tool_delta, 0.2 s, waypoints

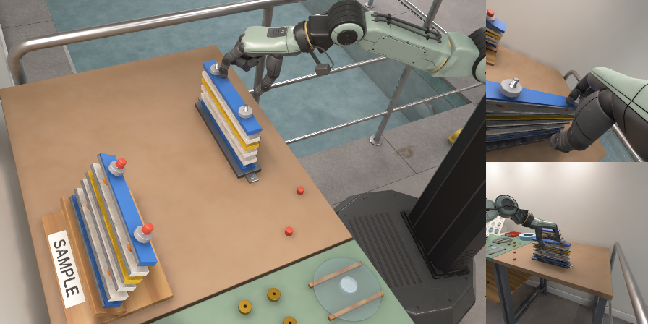R 56 667 829, -34 94 6, -92 -35 16, 46, tips 19 9 149, 20 97 150, 8 52 89, -14 48 80. Base. Camera 812, 7 75 66, 100 -9 0

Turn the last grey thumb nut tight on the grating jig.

R502520508501500499502t500500500i501505500m500500500r500501499
